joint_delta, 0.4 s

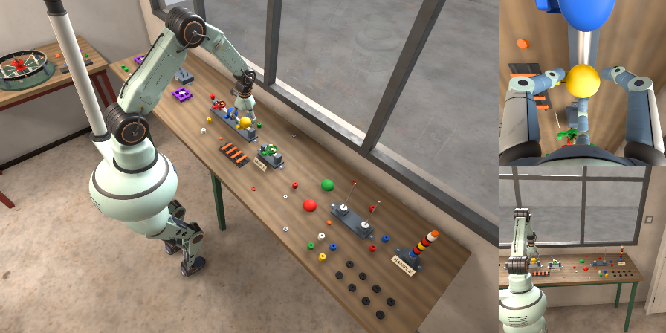R joints 2 37 102 1 35 25, 499 -20 88, 1 0 -100, 88 -47 1, 62, tips 0 -39 146, 34 19 147, -34 20 146. Torso joints 301. Base. Camera -192 -851 1021, 42 49 -76, 76 -65 0

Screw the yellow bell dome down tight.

R500500500500500501486t500508500i492495500m506497500 B500500500
